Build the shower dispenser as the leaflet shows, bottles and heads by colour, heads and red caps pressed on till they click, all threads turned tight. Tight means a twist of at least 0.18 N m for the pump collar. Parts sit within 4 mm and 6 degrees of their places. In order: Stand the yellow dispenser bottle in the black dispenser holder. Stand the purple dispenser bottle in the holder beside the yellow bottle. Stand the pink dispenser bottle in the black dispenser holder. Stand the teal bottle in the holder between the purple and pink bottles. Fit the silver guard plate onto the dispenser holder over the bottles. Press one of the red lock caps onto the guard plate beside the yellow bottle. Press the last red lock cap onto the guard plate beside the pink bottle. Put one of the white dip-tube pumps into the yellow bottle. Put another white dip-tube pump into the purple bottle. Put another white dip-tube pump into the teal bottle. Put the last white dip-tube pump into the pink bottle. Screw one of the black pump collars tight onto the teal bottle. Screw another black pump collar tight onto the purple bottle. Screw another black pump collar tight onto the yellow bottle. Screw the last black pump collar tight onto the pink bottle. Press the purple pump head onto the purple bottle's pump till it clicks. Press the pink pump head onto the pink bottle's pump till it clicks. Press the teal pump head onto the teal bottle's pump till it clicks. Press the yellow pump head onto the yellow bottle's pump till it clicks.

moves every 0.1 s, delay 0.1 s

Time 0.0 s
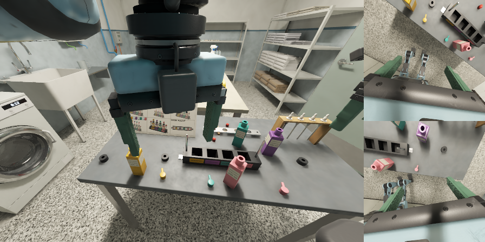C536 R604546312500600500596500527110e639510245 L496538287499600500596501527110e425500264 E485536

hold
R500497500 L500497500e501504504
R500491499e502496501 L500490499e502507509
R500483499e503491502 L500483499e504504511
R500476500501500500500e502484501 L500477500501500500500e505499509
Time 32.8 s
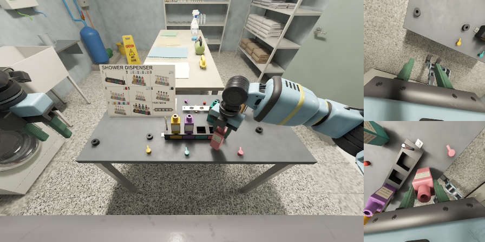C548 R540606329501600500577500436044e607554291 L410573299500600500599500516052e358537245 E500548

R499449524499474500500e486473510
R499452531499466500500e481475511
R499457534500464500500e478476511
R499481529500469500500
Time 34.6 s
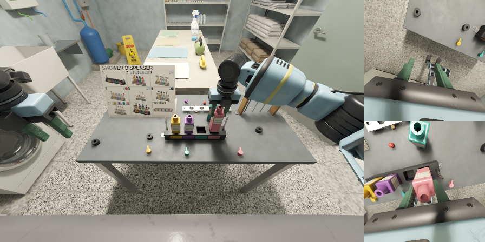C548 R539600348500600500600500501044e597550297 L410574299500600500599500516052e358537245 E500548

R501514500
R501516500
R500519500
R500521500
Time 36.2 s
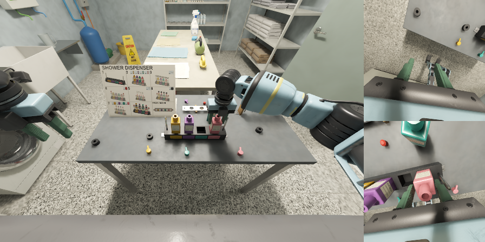C548 R539611348500600500600500502052e597556296 L410574299500600500599500516052e358537245 E500548

R501458494500503500500e505479500
R505460484500510500509e514480495
R512475467500519500500e525490488
R515489459500523500506e531498483
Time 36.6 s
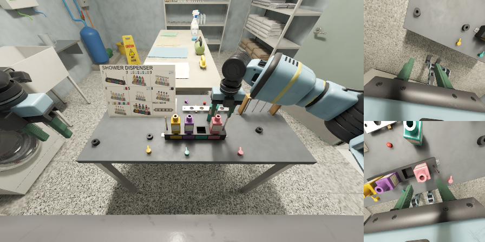C548 R541596343500600501600500491061e600548295 L410574299500600500599500516052e359537245 E500548

R514495463500522500500
R510498472499517500500
R506500482499511500500
R503501490499506500500
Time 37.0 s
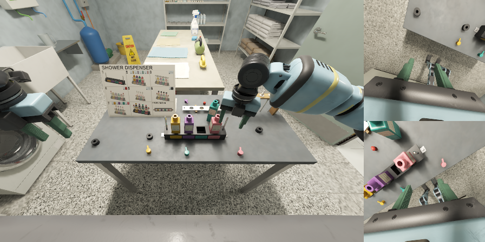C548 R547593329500600501593500463066e611548289 L410573299500600500599500516052e358537245 E500548

hold
R501500499500500500503
hold
hold
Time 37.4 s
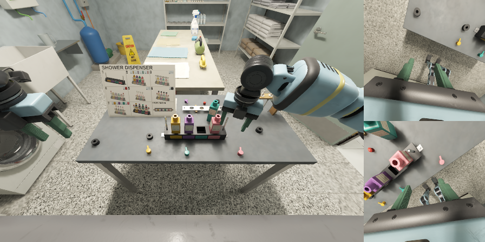C548 R547593327500600500591500459069e613548287 L410573299500600500599500516052e358537245 E500548

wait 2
B503500500
B513501500
B527503500
B540504500
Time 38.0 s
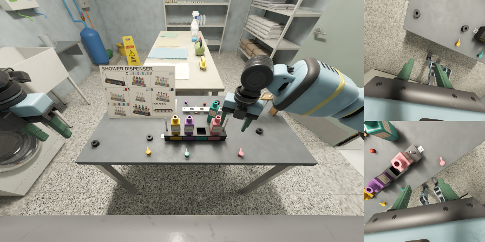C548 R547593327500600501591500460069e613548287 L410573300500600500599500516052e358537245 E500548

B551505500
B557505500
B559505500
B558505501
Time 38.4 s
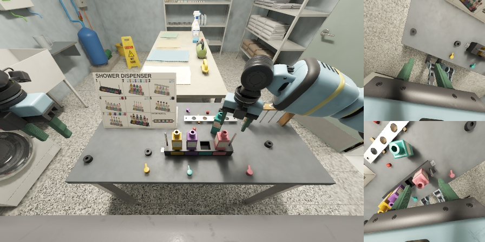C548 R547593327500600500591500460069e614548284 L410573299500600500599500516052e359537241 E500548

B553505501
B544504500
B532503500
B519502500
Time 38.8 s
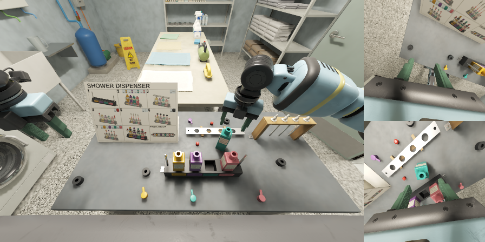C549 R547593326501600500591499460069e614548284 L410574299500600500599500516052e359536242 E500548

hold
hold
hold
hold
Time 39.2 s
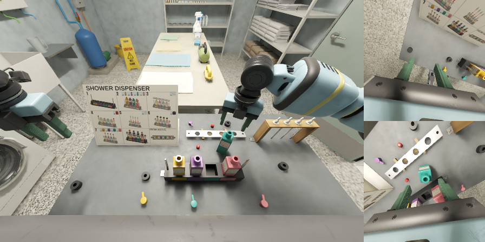C548 R547593327500600500591500460069e613548288 L410573299500600500599500516052e358537245 E500548

hold
hold
hold
R500506499
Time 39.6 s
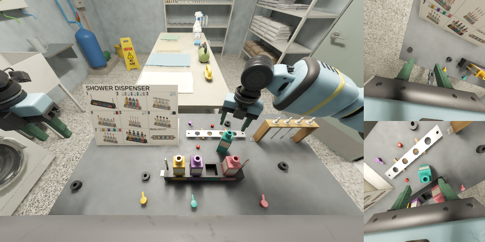C548 R547593327500600500591500460069e613548287 L410573299500600500599500516052e358537245 E500548

R501512500
R501512501
R500509501
R500505500
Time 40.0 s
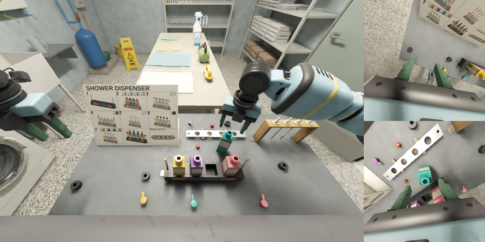C548 R548597327501600500591500459069e614550287 L410573299500600500599500516052e358537245 E500548

hold
hold
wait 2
R500507500500500500497
R500515499500501500500
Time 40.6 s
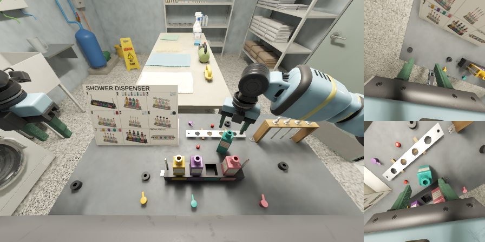C548 R548598327500600500591500460069e614550287 L410573299500600500599500516052e358537245 E500548

R501523499500502500496
R501527499500502500500
R501526499500502500497
R500521499500501500496
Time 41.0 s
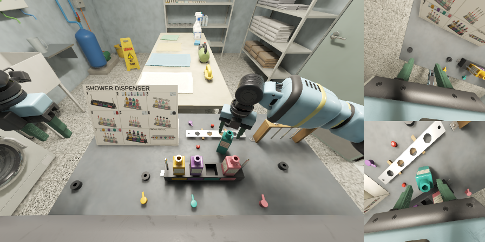C548 R548607326501600500591500458062e614555286 L410573299500600500599500516052e358537245 E500548

R500515499500501500500
R500509500
R500505500
hold
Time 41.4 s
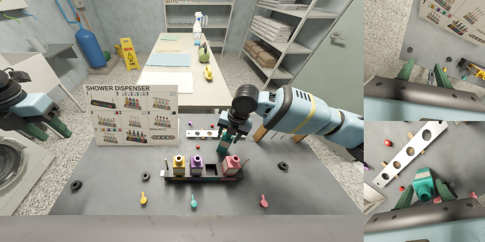C548 R548614326500600500590500456058e614558285 L410573299500600500599500516052e358537245 E500548

hold
R500499500500500500495
hold
R500500500500500500495
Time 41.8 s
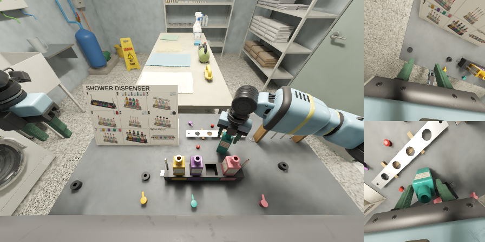C548 R548615326500600500590500456056e614559285 L410573299500600500599500516052e358537245 E500548

R500500500500500500495
R500500500500500500495
R500500500500500500495
R500500500500500500495
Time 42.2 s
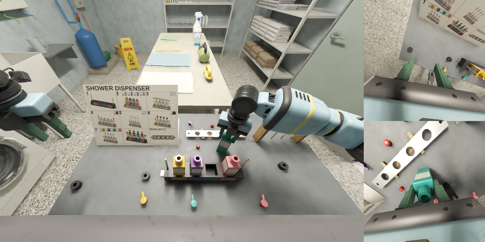C548 R548615326500600500590500456046e614558285 L410573299500600500599500516052e358537245 E500548

hold
R500500500500500500495
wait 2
R499490499
R498477497500499500500e501487502
R494463492500496500500e501481503
